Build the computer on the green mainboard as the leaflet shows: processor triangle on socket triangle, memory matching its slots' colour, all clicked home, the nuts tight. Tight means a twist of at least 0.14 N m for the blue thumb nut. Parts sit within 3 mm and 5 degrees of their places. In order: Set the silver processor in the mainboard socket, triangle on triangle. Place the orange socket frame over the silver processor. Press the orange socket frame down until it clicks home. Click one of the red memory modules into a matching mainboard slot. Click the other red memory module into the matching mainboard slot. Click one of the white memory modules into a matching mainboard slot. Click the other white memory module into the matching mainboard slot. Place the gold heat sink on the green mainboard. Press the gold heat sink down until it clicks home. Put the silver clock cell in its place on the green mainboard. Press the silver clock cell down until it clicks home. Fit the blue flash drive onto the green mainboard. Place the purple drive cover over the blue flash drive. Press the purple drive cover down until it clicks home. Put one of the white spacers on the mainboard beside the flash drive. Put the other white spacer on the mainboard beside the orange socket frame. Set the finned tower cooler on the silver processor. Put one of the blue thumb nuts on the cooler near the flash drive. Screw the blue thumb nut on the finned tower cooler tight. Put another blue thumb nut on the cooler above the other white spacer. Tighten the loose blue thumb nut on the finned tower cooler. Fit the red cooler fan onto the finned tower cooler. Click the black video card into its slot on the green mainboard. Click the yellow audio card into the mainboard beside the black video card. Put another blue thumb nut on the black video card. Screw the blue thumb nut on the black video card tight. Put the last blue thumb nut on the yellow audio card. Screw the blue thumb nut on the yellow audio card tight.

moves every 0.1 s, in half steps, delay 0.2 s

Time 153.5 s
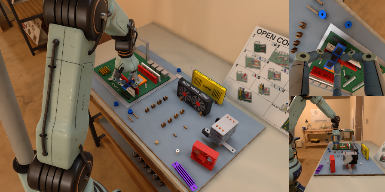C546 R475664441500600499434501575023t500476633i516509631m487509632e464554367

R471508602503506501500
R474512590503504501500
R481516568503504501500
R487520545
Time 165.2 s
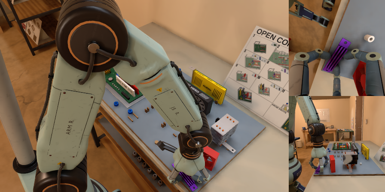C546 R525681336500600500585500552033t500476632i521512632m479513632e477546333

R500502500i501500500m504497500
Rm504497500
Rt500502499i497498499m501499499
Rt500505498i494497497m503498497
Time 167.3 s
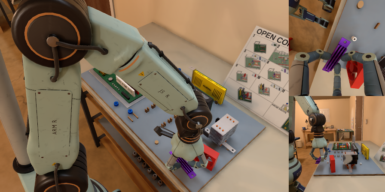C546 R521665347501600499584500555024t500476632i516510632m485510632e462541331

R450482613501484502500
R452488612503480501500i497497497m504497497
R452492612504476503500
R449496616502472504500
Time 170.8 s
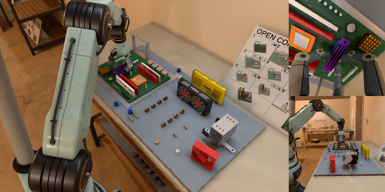C546 R469671467500600500437500578023t500476632i515510631m486510631e461571388

R500510500t500505497m500494499
R500510500
R500510500
R500510500
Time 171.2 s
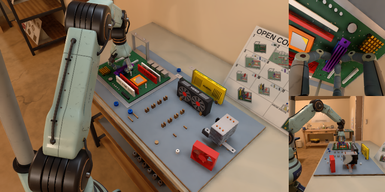C546 R469673467500600500437500578023t500476632i514510631m486510631e461572389

R500510500
R500508500
R502506499i500495499
R502504499
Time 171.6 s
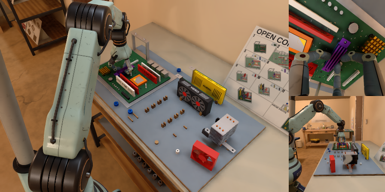C546 R469675467500600500437500578023t500476632i515510631m486510631e461573390

R500506500
hold
R502506499
hold
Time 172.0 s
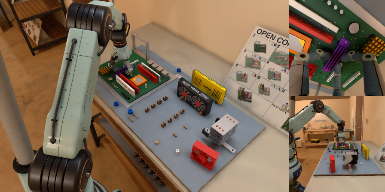C546 R469676467500600500437500578023t500476632i515510631m486510631e461573390

R500500500
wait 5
Ri500497499m501496499
Rt500503499i500498499m500498499
Rt500499500i501500500m499500500
Rt500497500i502501500m498501500
Rt500496499i504502500m496502500
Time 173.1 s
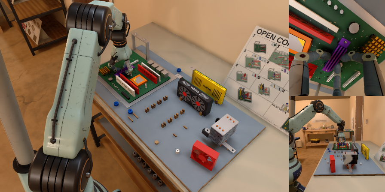C546 R469676467500600500437500578024t500476632i515510631m486510631e461573390

Rt500495501i508504501m492504501
Rt500498500m492503501
R500496500t500501501i505502501
R500492500i502500501
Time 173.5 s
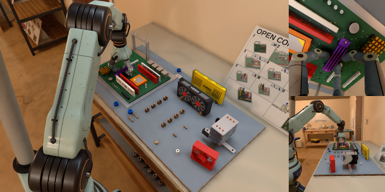C546 R469676467500600500437500578035t500471632i520513631m481513632e461573390

R500486500
R500484500
R499488498
hold
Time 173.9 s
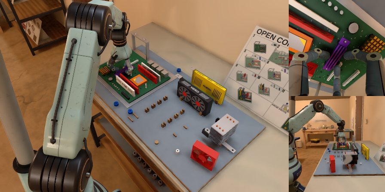C546 R469674467500600500437500578039t500472633i523514633m476514632e461572389

R500498500
hold
Rt500502500i499499500m500499500
R502500499t500513500i490494500m510494500
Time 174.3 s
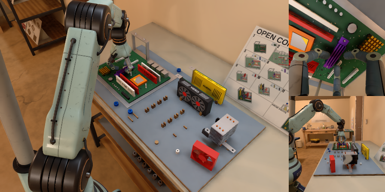C546 R469672467500600500437500578038t500473633i523514633m476514632e461572389

R504500495
R506500495t500510500i489494500m510494500
R504500495t500497499i498499499m501499499
R503500496t500503496i492495494m508495495
Rt500502500i497498500m504498500
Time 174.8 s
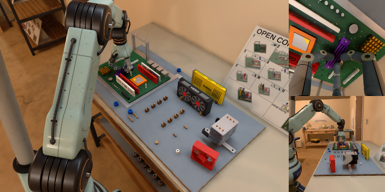C546 R470672466500600500437500578015t500484633i513508633m486508632e462571388

R499502498t500503501m503499501
Rt500502502m501500503
R500502500t500504498i495497497m505497497
Rt500511493i485492488m514491489
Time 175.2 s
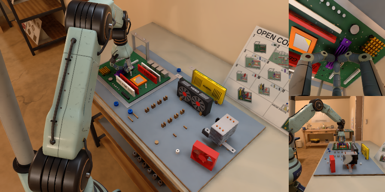C546 R470673465500600500437500578009t500486632i510506632m490506632e462571388

R500504500t500503498i496497497m504497497
R500506500t500499502i503503502m498502502
R500506500t500498503i504503503
R500508500
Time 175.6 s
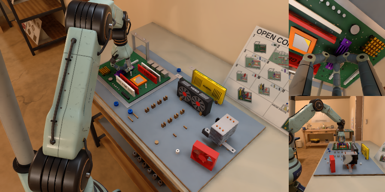C546 R470673466500600500437500578000t500491630i506502630m493503630e462571388

R500512500m497502502
R500514500t500497503i502502503m497502503
R500518500500500500500i503502503
R500520500i503502504m496503504
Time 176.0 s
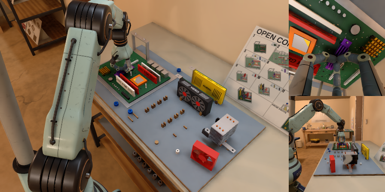C546 R470673466500600500437500578002t500491631i508504630m492504630e462572388

R500522500t500496504i504503504
R500526500t500496505
Rt500495505i505503505m495503505
R500502504500500500500
R501502502t500494506i505503506m494503506
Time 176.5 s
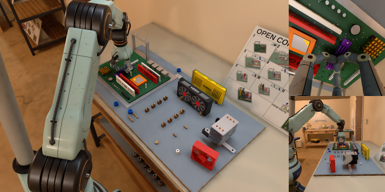C546 R470674465500600501437500578002t500491630i508505630m492505630e462572388

Ri504503504m495503504
hold
Rt500496503
hold
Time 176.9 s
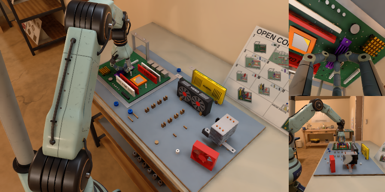C546 R470673466501600501437499578007t500489633i510506633m490506634e462571388

R500508500498500501500m496501503
R499504498m496501502
R499496498i503501502
R499482498t500497502
R500466500t500499500i500499499m501499499
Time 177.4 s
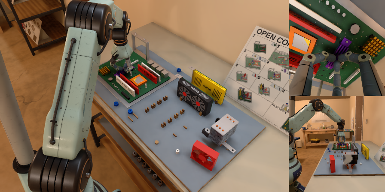C546 R470672466500600500437500578011t500486635i511507635m488507635e462571388

R500464500t500503498i498499498m503498498
R500472500t500504497
R500484500i498499498m503499498
hold
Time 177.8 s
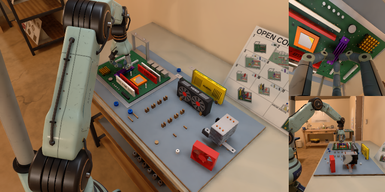C546 R470666465500600500437500578009t500488634i511506634m489506634e461568386

Rm501500499
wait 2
Rt500496503i503502503m497502503
Rt500480513i517510513m483510513
Rt500458517i540523518m460523518
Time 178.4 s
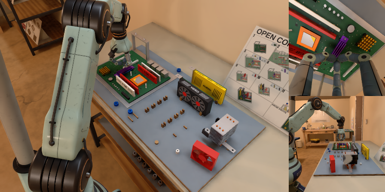C546 R470665465500600500437500578007t500488633i510506633m490506633e461568386

Rt500444511i553530511m447531511
Rt500453502i541524502
Rt500469496i526515495m473515495
hold
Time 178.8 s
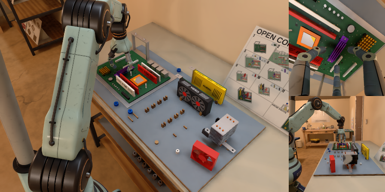C546 R470665465500600500437500578120t500432650i559534650m441535650e461568386

Ri506503498m494503498
hold
hold
R502500499t500501500i498499500m501499500
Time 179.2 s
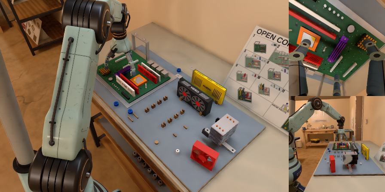C546 R470665465500600500437500578142t500418646i571541646m429541646e461568386

R504498491t500513500i489494500m511494500
R509498482
R516496469t500511500i490494500m510495500
R521496458t500506500i490494500m509495500
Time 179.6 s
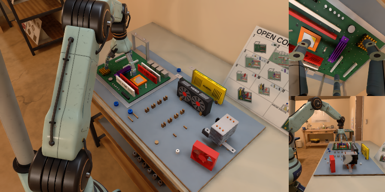C546 R470665464500600500437500578133t500426647i564537647m435537647e462567384

R522496451t500505500i490494500m510494500
R524496450t500505500i490494500m509494500
R524496450t500506500i490494500m509494500
R526498449t500507500i490494500m510494500
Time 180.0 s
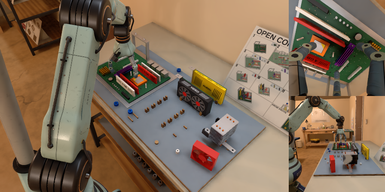C546 R475664455500600501437500578108t500435647i552530647m447531647e464561377

R526498449t500508500i490494500m510495500
R523500448t500509500i490494500m510495500
R524500450t500509500i490494500m510494500
R524500450t500508500i489494500m510494500
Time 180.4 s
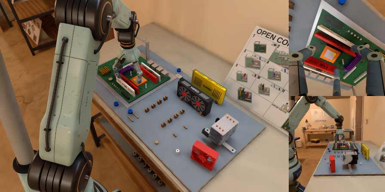C546 R480664443500600501437499578085t500444647i541523647m458524647e465556369

R524500450t500511500i489494500m511494500
R524500450t500512500i489494500m511494500
R526500449t500512500i489494500m511494500
R526502449499500498500t500513500i495497500m510494500
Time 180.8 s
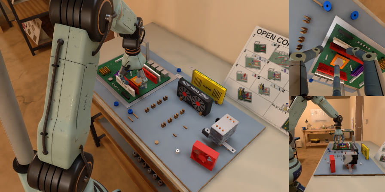C546 R486664431500600501437499578054t500458647i527515647m472516647e466552361

R524502450t500513500i495497500m505497500
R524502450t500513500m504498500
R524504450t500504498i492496497m507496497
R524504450t500513494i481489490m519489490
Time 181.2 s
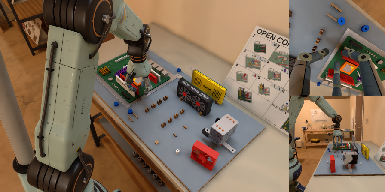C546 R491664421500600501437500578033t500472647i520512647m480512647e467548354

R524502450t500505499i494497498m506497498
R526504449t500512497i490494495m510494495
R526504449t500496503i511506505m489506505
R524504450
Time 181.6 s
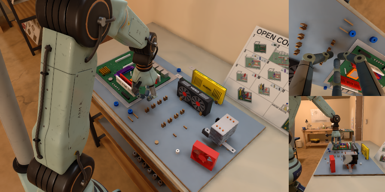C546 R497665408500600501437500578007t500484644i508505642m492505642e467546348

R525502452
R524504450
R524504450
R524504450
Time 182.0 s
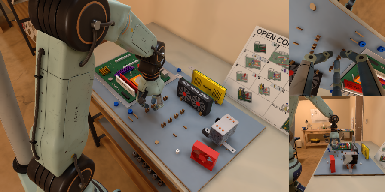C546 R502666398500600501437500578024t500479646i517510646m483510646e466544343

R524504450
R524504450
R526504449
R526504449
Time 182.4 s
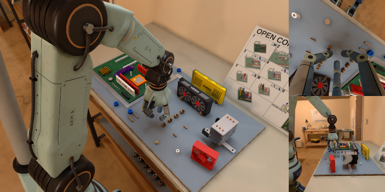C546 R507666387500600501437499578026t500479646i518510646m482510646e465543339

R526504449
R526504449
R524504450497502499500
R523506448
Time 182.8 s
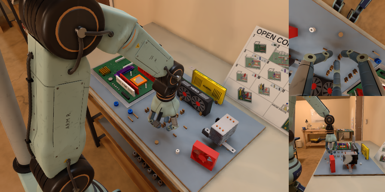C546 R513667376500600501437499578026t500479646i518510646m482510646e465543336

R524506450
R524506450
R522508455
R519508461
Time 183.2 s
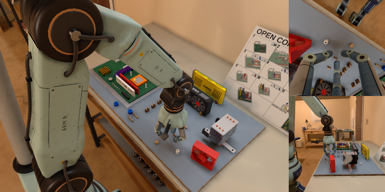C546 R518669363500600500438500578026t500479646i518510646m482510646e466542335

R513508473
R508506485
R504504494
hold
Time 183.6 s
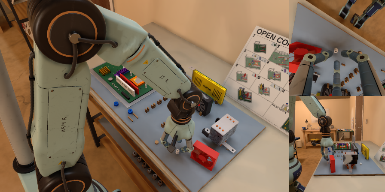C546 R521670357500600500438500578026t500479646i518510646m482510646e468543335

hold
hold
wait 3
R500508500
R497518499
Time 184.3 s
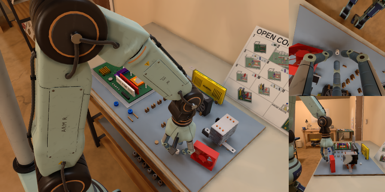C546 R521671357500600500438500578026t500479646i518510646m482510646e468543335

R498524501
R498524501
R500516500
R499510498
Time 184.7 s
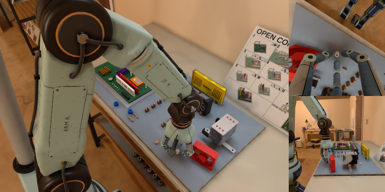C546 R521675357500600500438500578026t500479646i518510646m482510646e471544336

hold
R500502500
hold
hold
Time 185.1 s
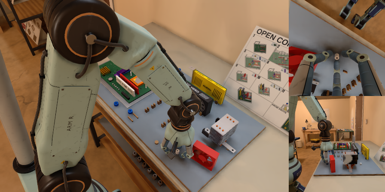C546 R521677357500600500438500578026t500479646i518510646m482510646e472545337

Rt500504500i496498500m504498500
hold
Rt500504500m504498500
Rt500504500i496498500m504498500
Rt500504500i496498500m504498500
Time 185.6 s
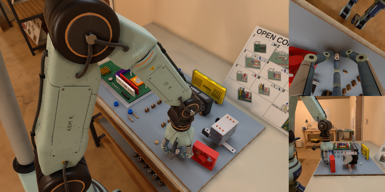C546 R521677357500600500438500578019t500482646i515509646m485509646e472545337

Rt500504500i496498500m504497500
Rt500504500i496498500m504497500
Rt500504500i496498500m504497500
Rt500501500i499499499m502499499
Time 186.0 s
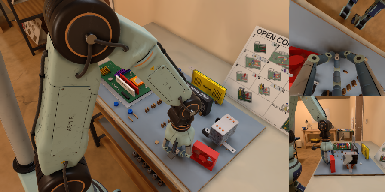C546 R521677357500600500438500578010t500487647i511507647m489506647e472545337

Rt500503498i495497497m506497497
Rt500506496i492495494m509495494
Ri492496496
Rm508495495
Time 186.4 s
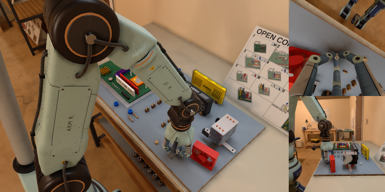C546 R521677357500600500438500578008t500488647i511506646m490506647e472545337

hold
Rm507495496
R500498500
R500492500
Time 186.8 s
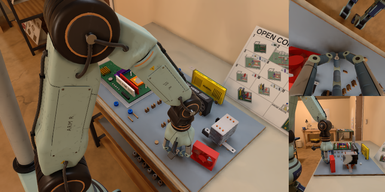C546 R521677357500600500438500578007t500488646i510506646m490506646e472545337

R499488503
R497484511
R490482525
R477482552
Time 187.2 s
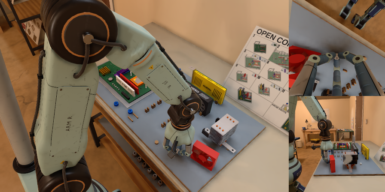C546 R521674358500600500438500578007t500488646i510506646m490506646e470544336

R466482578
R457482596
R454482604
R456482603
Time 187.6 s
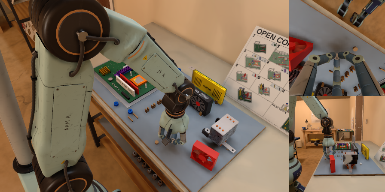C546 R514670373501600499438501578007t500488646i510506646m490506646e467543338

R456482603
R454482604504500503500
R455484601
R454486604
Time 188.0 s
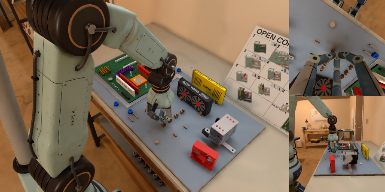C546 R504666396501600499438501578007t500488646i510506646m490505646e467545343

R455488606
R456490603
R454492604
R455496606
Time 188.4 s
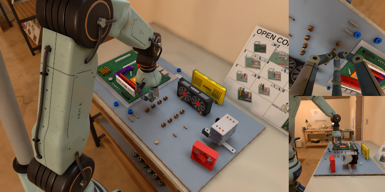C546 R496663415501600500438501578007t500488646i510506646m490505646e467548354

R456500603
R456504603
R457506600
R461508592
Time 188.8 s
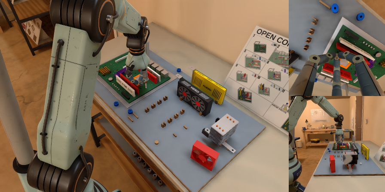C546 R486663438501600499438501578007t500488646i510506646m490505646e467556369

R467508575
R475506553
R487506531
R496502513
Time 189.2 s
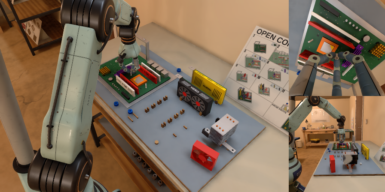C546 R478664457500600499438501578007t500488646i510506646m490505646e464564380

hold
R500500500
hold
hold
